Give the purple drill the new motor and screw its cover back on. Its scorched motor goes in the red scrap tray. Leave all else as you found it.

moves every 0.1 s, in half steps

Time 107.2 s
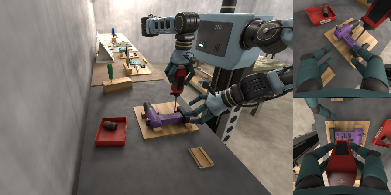C530 R529563396499600502404500473033t519475630i519524630m481524630r481473630e500517466 L540583370441568544547485587048t519532631i519468631m481468631r481532631e637507334

L499498506500502500500
hold
L501498504
hold
hold
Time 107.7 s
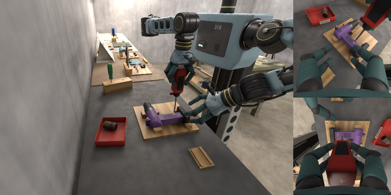C530 R529563396499600502404500473033t519475630i519524630m481524630r481473630e500517466 L540583370441568544548485586048t519532631i519468631m481468631r481532631e637507334

hold
hold
R499498504
R499498506 L501498506
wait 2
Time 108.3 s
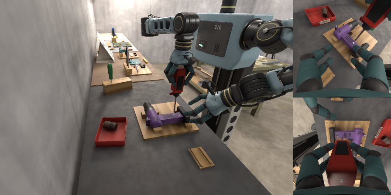C530 R529563397499600502404500473033t519475630i519524630m481524630r481473630e500517466 L540583371441568545548485586048t519532631i519468631m481468631r481532631e637507334

hold
L512510532502510512500
L524522565506518521500
L534530589509524529500
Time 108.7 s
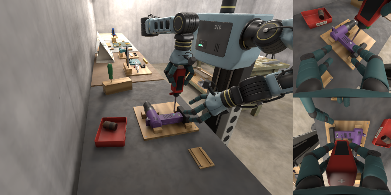C530 R529563397499600502404500473033t519475630i519524630m481524630r481473630e500517466 L541585375440563549553486584048t519532631i519468631m481468631r481532631e638509334

L535530595509524531500
L528526580506520525500
L521520559505516519500
L516516546504514513500
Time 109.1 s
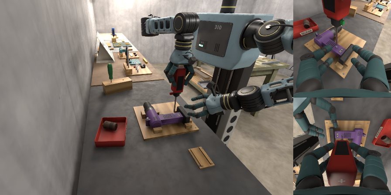C530 R529563397499600502404500473033t519475630i519524630m481524630r481473630e500517466 L546589390437550559565492576048t519532631i519468631m481468631r481532631e638516334

L515514540502512512500
L515512540502510512500
L511508530502508510500
L507504519
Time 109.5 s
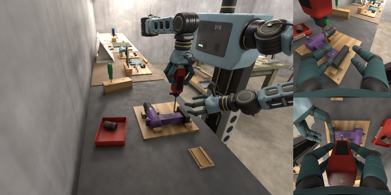C530 R529563397499600502404500473033t519475630i519524630m481524630r481473630e500517466 L548591397438545564570495571048t519532631i519468631m481468631r481532631e637521333

hold
hold
hold
hold
